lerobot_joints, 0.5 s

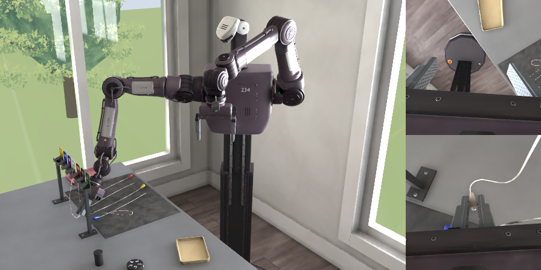R joints -44 97 -35 88 28 -16 118, 336 -644 37, 62 -31 -72, -45 -89 0, 13. L joints 159 -10 -138 92 -16 65 -152, 439 -68 445, 0 0 -100, 0 -100 0, 110. Torso joints 867. Camera 1940 54 1049, -92 -10 -37, -11 99 0
{"right_j1.pos": -44.4, "right_j2.pos": 97.4, "right_j3.pos": -35.1, "right_j4.pos": 88.3, "right_j5.pos": 28.1, "right_j6.pos": -15.9, "right_j7.pos": 118.3, "right_grip.pos": 12, "left_j1.pos": 159.3, "left_j2.pos": -10.0, "left_j3.pos": -137.7, "left_j4.pos": 92.5, "left_j5.pos": -16.1, "left_j6.pos": 64.8, "left_j7.pos": -151.8, "left_grip.pos": 100, "t1.pos": 867.3}

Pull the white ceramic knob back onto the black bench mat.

{"right_j1.pos": -39.9, "right_j2.pos": 103.5, "right_j3.pos": -35.2, "right_j4.pos": 110.0, "right_j5.pos": 20.3, "right_j6.pos": -41.5, "right_j7.pos": 127.3, "right_grip.pos": 9, "left_j1.pos": 159.3, "left_j2.pos": -10.0, "left_j3.pos": -137.6, "left_j4.pos": 92.5, "left_j5.pos": -16.1, "left_j6.pos": 64.6, "left_j7.pos": -151.7, "left_grip.pos": 100, "t1.pos": 868.8}
